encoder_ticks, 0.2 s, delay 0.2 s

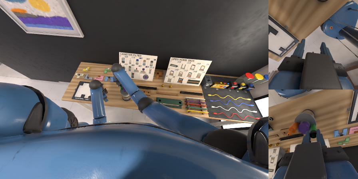R joints -44 37 64 0 -101 -133, 487 180 241, 0 0 -100, 5 100 0, 24. L joints 18 -8 120 0 -112 -69, 362 306 201, 0 0 -100, -78 -62 0, 56. Torso joints 791. Base. Camera 93 9 947, 46 6 -89, 13 -99 0
1545,2471,2779,2049,895,535,24,2250,1960,3408,2049,775,1259,56,791,0,0,2048

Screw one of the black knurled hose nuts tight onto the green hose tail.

1546,2468,2782,2049,895,1162,19,2249,1960,3409,2048,774,1260,56,791,0,0,2048
